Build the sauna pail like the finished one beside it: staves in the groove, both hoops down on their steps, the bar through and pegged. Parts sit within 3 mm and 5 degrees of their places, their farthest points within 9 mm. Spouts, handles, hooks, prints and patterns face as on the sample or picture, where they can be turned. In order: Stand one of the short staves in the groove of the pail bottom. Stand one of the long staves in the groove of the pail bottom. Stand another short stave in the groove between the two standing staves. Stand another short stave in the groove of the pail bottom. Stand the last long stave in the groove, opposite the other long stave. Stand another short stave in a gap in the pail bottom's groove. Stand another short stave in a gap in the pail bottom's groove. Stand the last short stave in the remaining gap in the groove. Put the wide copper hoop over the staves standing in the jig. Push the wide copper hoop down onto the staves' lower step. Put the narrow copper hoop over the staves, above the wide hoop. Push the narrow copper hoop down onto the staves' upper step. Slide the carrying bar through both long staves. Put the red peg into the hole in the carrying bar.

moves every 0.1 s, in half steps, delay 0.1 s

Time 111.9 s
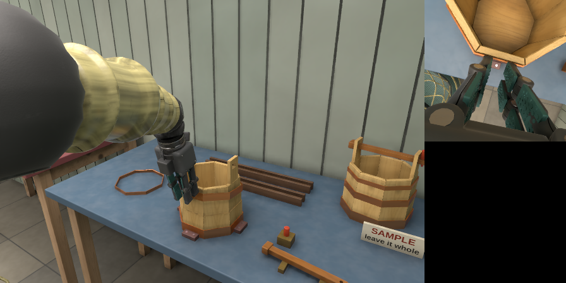C521 R480600425513597520583500445021e464508300

R498512499
R498512499
R497512498
R497512498
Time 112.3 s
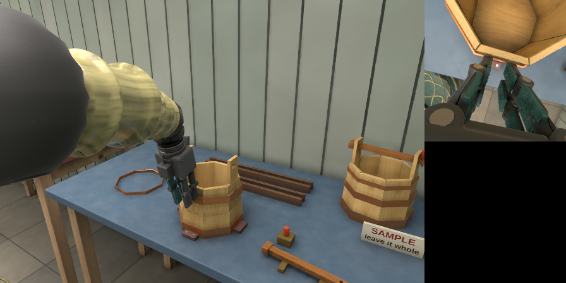C521 R480603425513597520583500445021e465509300

R498512499
R499512502
R499512502
R499512502
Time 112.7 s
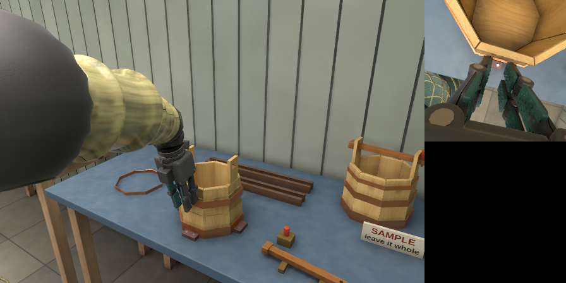C521 R480606425513597520583500445021e465510300

R498512499500500500497
R498512499
R499514502
hold
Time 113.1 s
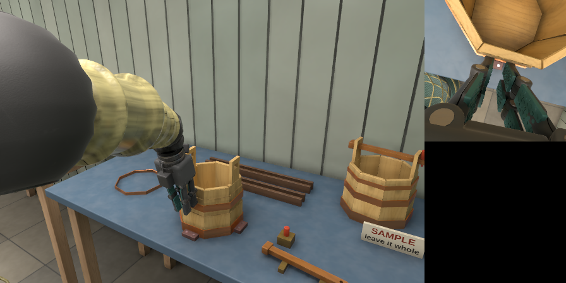C521 R479608424514597521583500445018e465510300

hold
hold
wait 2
R495496494
R488484483
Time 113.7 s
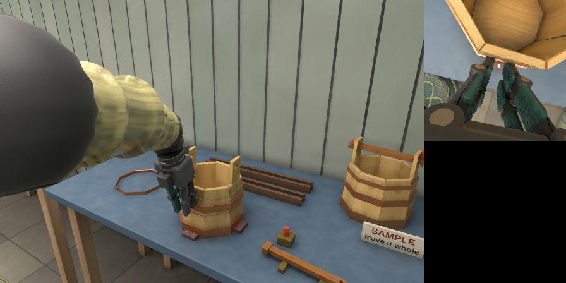C521 R479609425514597521583500445017e466511300

R478472470499498502503
R470464464
R468472480497496500500
R468482505493492502500
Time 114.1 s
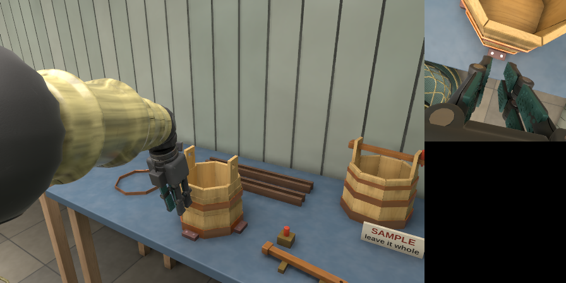C521 R475604419513597521584501445021e461513292

R468492538491488505500
R465498564491484505500e530450592
R459502582488478506500e537446622
R455502597487474507500
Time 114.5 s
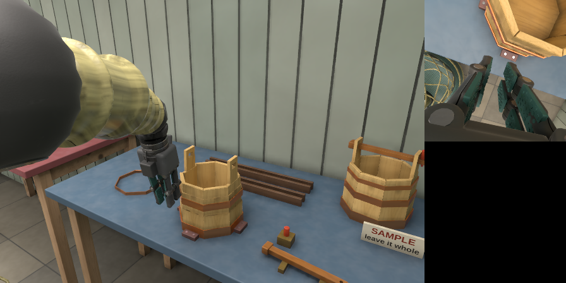C521 R468602426509598516588500453021e465505303

R458502606485472506500
R465504607484472505500
R488504607484470505500
R516504606484468505500
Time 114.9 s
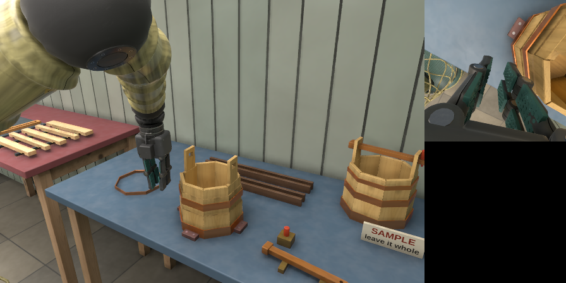C521 R459602448502600505596499472021e471494337

R545504598482468504500
R566504587483470502500
R581504578484472501500
R586504569486474499500
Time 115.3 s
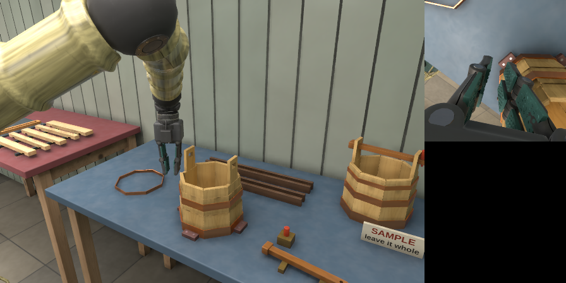C521 R467603470499600490600500496021e474495366

R580504557487476497500
R571502543488478496500
R559500513492484497500
R547500486495490496500
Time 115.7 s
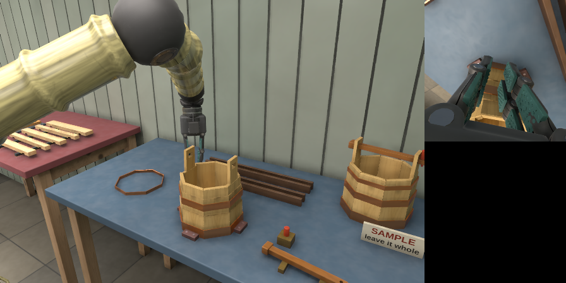C521 R484604483502598479599501515021e474501384

R533500470498494496500
R518500471
R506498482
R501498493
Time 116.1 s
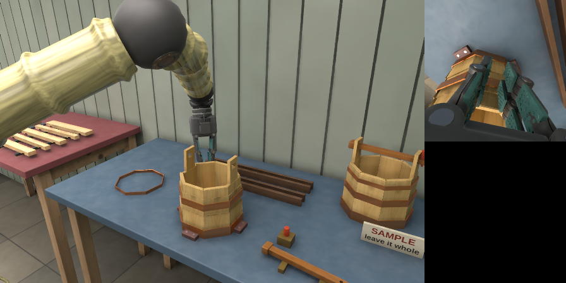C521 R492604479505597477598500520021e475502382

hold
hold
R498508499
R497514498
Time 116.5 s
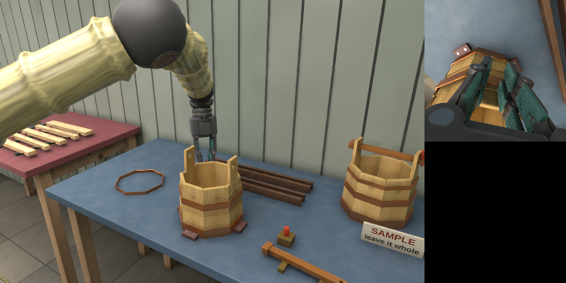C521 R492604478505597477598500520021e475502381

R497516498
R498512499
R500510500
R500514500500500500497
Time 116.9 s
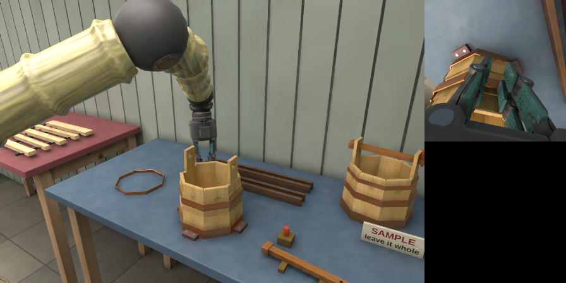C521 R492607477505597477598500520021e476503381

R498516499500500500508
R498516499
R500514500
R501516498
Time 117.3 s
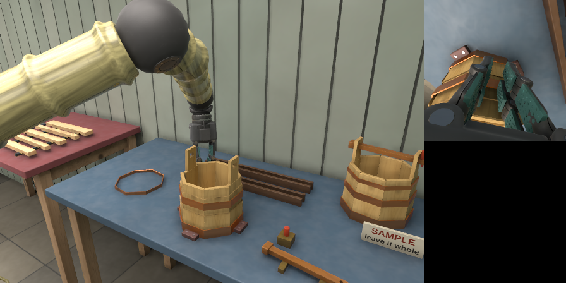C521 R491609477505597477598500520019e476504382

R501518498
R501520498
R501522498
R501522498
